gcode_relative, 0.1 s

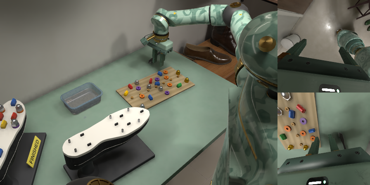R 422 -596 49, 1 0 -100, 86 -52 1, 31. L 202 579 301, 0 0 -100, 0 -100 0, 110. Base. Camera 273 466 787, 16 -74 -66, -97 -23 2

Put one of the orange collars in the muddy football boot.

T1 G91 G1 X-11.8 Y16.2 Z0.0 A0.0 B0.0 C-3.8 S30.9
